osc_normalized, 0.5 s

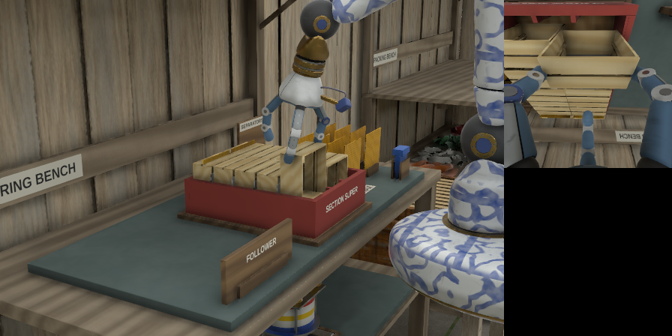R 417 145 1051, 27 -3 -96, 49 86 11, 105, tips 0 -68 146, 59 35 146, -38 22 146. Base. Camera -204 1318 1373, 50 -82 -27, -86 -51 -1

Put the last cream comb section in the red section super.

[0.008, -0.002, -0.163, 0.000, 0.000, 0.000, -0.26, 0.003, -0.037, -0.001, 0.029, 0.047, -0.002, 0.000, 0.000, 0.000, 0.000, 0.000, 0.000]
